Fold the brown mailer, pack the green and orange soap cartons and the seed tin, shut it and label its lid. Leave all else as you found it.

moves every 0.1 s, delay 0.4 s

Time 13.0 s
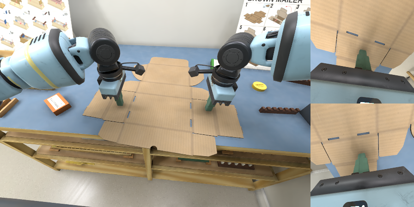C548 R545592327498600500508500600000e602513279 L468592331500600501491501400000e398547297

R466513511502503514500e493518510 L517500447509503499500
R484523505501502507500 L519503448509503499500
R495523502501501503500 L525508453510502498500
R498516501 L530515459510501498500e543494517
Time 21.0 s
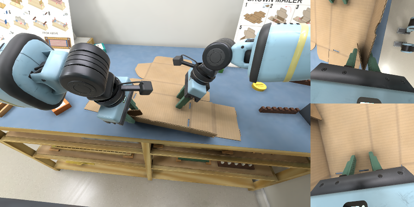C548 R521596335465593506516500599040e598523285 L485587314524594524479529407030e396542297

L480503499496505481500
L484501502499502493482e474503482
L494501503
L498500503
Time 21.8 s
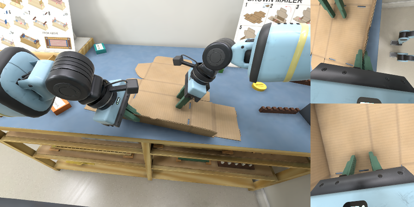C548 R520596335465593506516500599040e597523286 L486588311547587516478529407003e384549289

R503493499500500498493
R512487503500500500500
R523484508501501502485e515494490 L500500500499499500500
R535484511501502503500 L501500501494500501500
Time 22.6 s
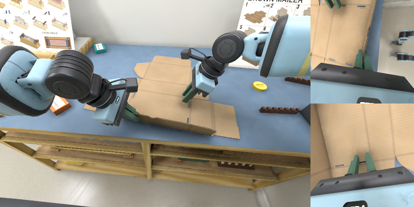C548 R527591337464593507517500598021e601521283 L486588311547587515478528406002e384549288

R543497508502502508500e524514483 L501488502492500501500
R536513502502501511500e525521481 L501482501
R528525497503501511500 L501478500
R515529497502500507500 L500477500
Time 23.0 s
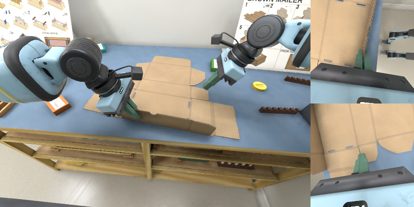C548 R549582344457590510521500598000e615524274 L486587313542590496477507403002e389548292

R502525499501500503500 L500481500
R490515502 L499489500
R484506504
R482501505
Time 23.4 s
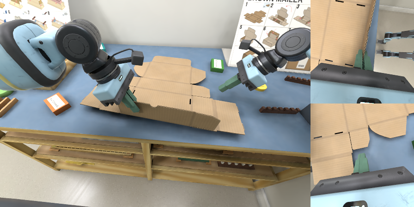C548 R560589344445583513523500597000e622530268 L486579314542591493477503403002e391545293

R483500504
R489500502
hold
hold
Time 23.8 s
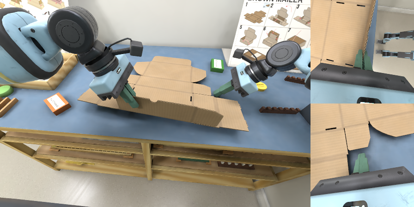C548 R555594345444582513523499597000e621535270 L486575314542591493477503403002e391542294

hold
hold
L501500499
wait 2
L500500499
hold
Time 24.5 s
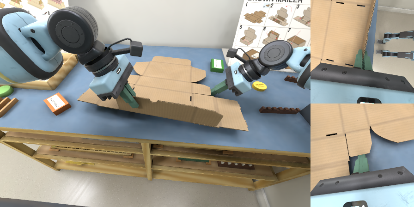C548 R552594345444582513523500597000e620535271 L486575314542591494477503403002e391542294

hold
R498498500 L500511500
R496496501e496494504 L500521500
R494494501499500498500 L500526500
R492492502499500496500 L500524500e498509498
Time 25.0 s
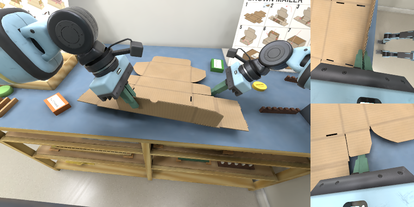C548 R552594345444582513523500597000e620535271 L486575313542591494478504403002e391542294

R487486503498500490500 L500518500e500505499
R481480504496500485500 L500510500499501500500
R473482506495500482500 L500505500
R468489507495500481500
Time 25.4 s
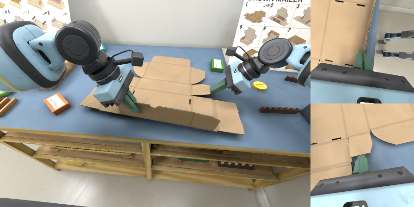C548 R551592346446583513523500597000e618531273 L486583313542590494478503403002e390547293

R468498507496500482500
R471505507496500482500
R474513506496500484500e448497520
R476518505497500486500e452502516
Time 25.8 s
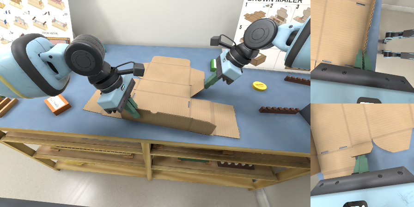C548 R542585348466594508523500597000e602521282 L486587313542591493478503403002e390548293

R483520504498500491500e466507511
R490518503499500496500
R497510502 L501500499500500499500
R501502500
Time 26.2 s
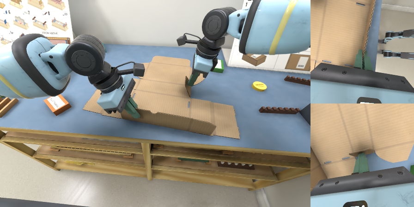C548 R531587350488599503523500597000e585519289 L486587313542591493478503403002e390548293

R508489498500500499500
R516478496499500498500
R522474495499500498500
R525475494500500498500e517482490
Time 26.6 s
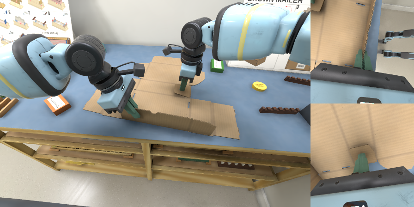C548 R526594352496600501523500597000e575521292 L486588313542591493478503403002e390548293

R528472492500500500500e524480485
R528470487501500503510e532481482
R518477470501500505500e539481476
R504486452502500505515e540482472
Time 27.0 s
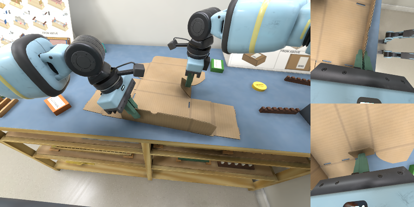C548 R533585350499600500523500597000e582515289 L486587313542591493478503403002e390548293

R496492442502500505500e541491472
R493494440502500505509e539498473
R493495440502499505500e536504475
R492495439502499505516e533509477
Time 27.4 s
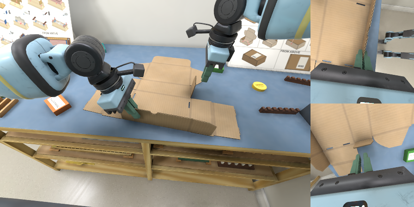C548 R542575340494600502523499597017e597507279 L486587313542591493478503403002e390548293

R490497439501500504500e527512482
R487503441500500503514
R486516451500500501500
R487528464
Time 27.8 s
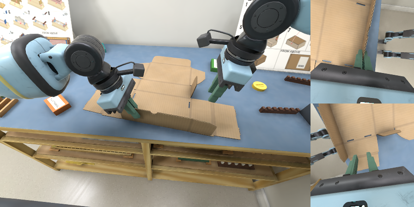C548 R540572314487599506522497597034e613508268 L486587313542591493477503403002e390548293

R492535482
R497535497e496513511
R499524502
R500509501
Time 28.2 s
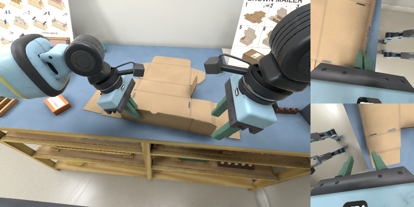C548 R535576292484598508522495597055e617511266 L486587313542590493477503403002e390548293

hold
hold
R504499510
R506499520500499500500
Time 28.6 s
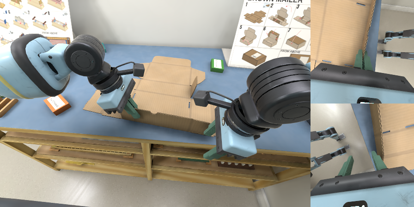C548 R534588289484598508522496597055e616514269 L486587313542591493477503403002e390548293

R503499525
R498499526
R492499526e486499512
R487499525e483497514
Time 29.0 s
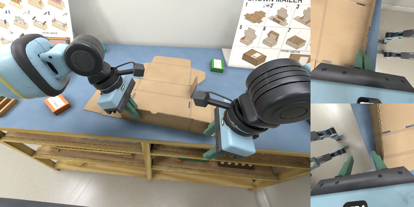C548 R535587291484598508522496597055e616515269 L486587313542590493477503403002e390548293

R482499521e480499516
R478500516e479499516
R478500511e479498514
R479500506500500501487e480498512
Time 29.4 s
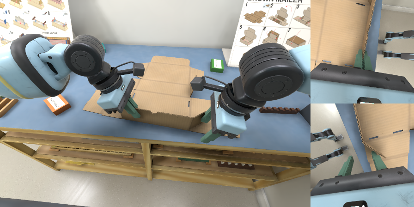C548 R533587303484598507521496598055e612516273 L486587313542590494478503402002e390548293

R479499505
R479499505500499500477
R482501501
R486500498501500500490
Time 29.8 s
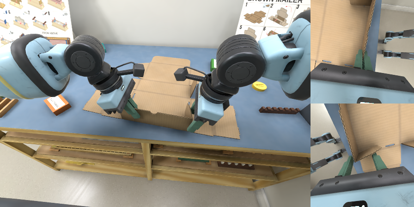C548 R524587309484599507521496598055e603515279 L486587313542591493478503403002e390548293

R492500495501501501489
R497500495
R500500496500500500500
R499500499499499500511
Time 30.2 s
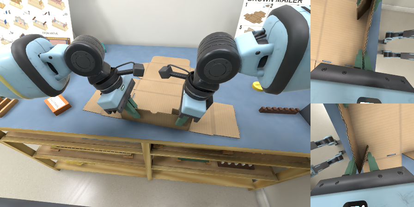C548 R516587310484599507521497598024e596515283 L486588313542591493478503403002e390548293

R492500504
R484500508500500500500
R476500509e475499510
R474500506501500502494e479499508
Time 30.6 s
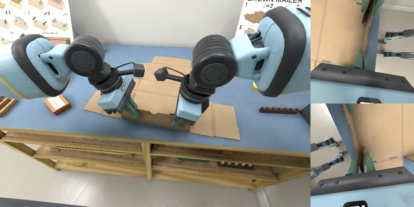C548 R515587308484598508521496598019e596515283 L486588313542591493477503403002e390548293

R490501498503500514500e516509496
R508500491506499525494
R518500490504499520500
R515499493502500508482
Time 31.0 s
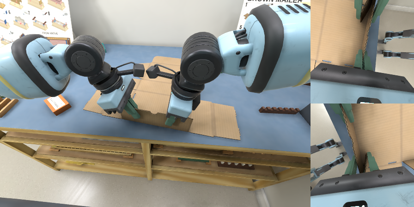C548 R508587311484598507521496598030e590515286 L486587313542591493477503403002e390548293

R506500498
hold
hold
hold
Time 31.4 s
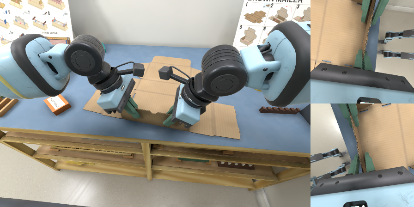C548 R509587308459590512521496598011e604521280 L486587313542591493478503403002e389548293

hold
hold
L500500500
hold
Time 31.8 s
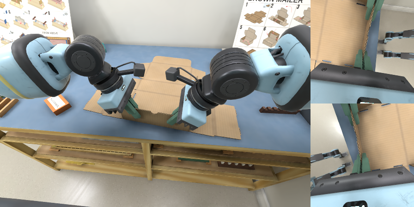C548 R510587308459590513521496598003e606521280 L486587313542590493478503403002e390548293

hold
hold
L500500500
hold
hold
hold
L500500500500500500519
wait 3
L500497500
L499485500
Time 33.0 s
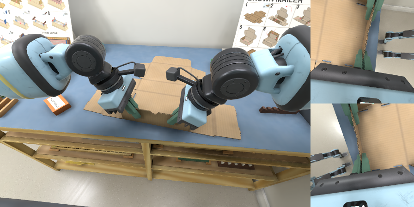C548 R510587308458590513521496598003e606521280 L487587313542591493478503403011e391548293

L497473501
L493465502
L489466504499498500500
L489481511496492501500
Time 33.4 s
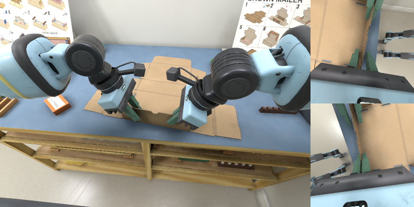C548 R510587308458590513521496598003e606521280 L486586313542591493478503403021e391547293

L491497520492485501495
L491504528489478501500e500497500
L488506533487473502493
L487505536486471503500
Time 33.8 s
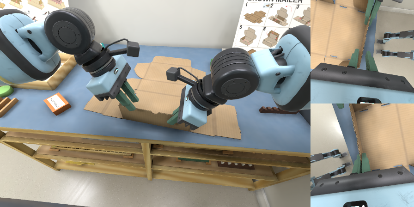C548 R510587308459590513521496598003e606521280 L483572315542590493480502402021e389542293

L488506536486471503496
L488506536486471502500
L487506535487472502500
L487506535487472502500e512496507
